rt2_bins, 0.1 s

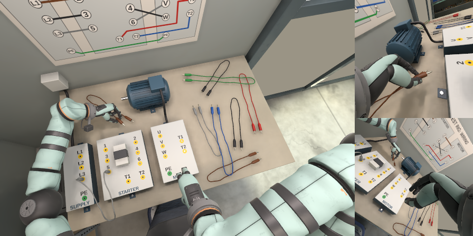R 305 -29 296, 0 1 -100, 100 0 0, 19, tips 13 24 104, 18 55 105, 3 55 105. L 626 156 66, -32 -25 -91, -62 78 0, 1, tips 13 -29 104, 14 -49 106, 6 -38 53. Base. Camera 336 12 781, 31 -14 -94, -26 -96 6

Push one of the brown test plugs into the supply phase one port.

0 128 128 128 128 128 128 193 128 128 128 128 128 128 128 128 128 126 131 140 137 116 112 255 129 126 127 129 130 127 128 128 128 128 128 128
